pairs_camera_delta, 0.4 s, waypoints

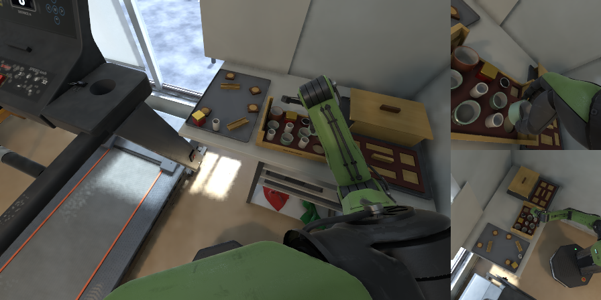R 325 -90 663, 24 67 71, 59 -67 44, 40, tips 15 18 124, 24 73 125, 6 73 126, -10 42 56. Base. Camera 650, 0 -54 -84

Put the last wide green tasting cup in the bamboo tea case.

position x=+49 y=+44 z=+30 rotation rx=+0.0 ry=+8.1 rz=+10.8 grip=-15 thumb thumb_x=+1 thumb_y=+15 thumb_z=-3 index index_x=-1 index_y=-7 index_z=-1 middle middle_x=+0 middle_y=-9 middle_z=-2 ring ring_x=+0 ring_y=-1 ring_z=+0 | base forward=+0 left=+0 turn_left=-0.1
